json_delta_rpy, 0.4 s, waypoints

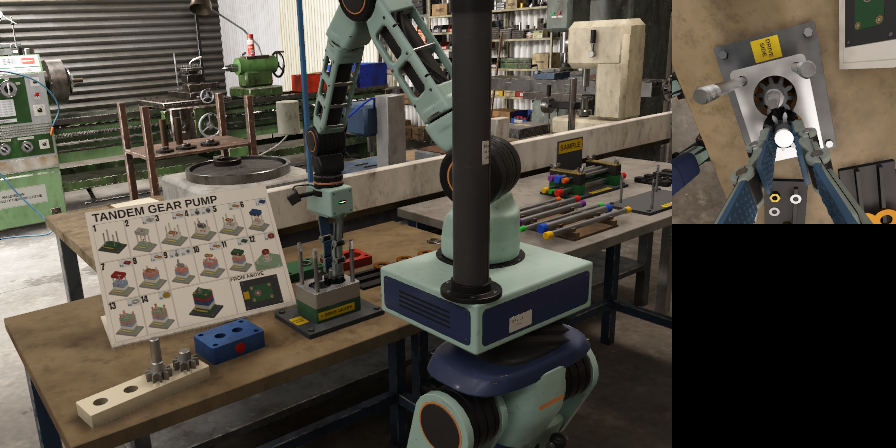R 436 35 118, 0 0 -100, 100 2 0, 21. Base. Camera -723 800 608, 80 -54 -27, -57 -82 -5

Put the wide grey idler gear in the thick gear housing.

{"arm": {"position": {"x": -0.3, "y": 0.4, "z": -8.6}, "rotation": {"roll": 0.0, "pitch": 0.0, "yaw": -0.1}, "grip": 0.08}, "base": {"forward": 0.1, "left": 0.1, "turn_left": 0.0}}
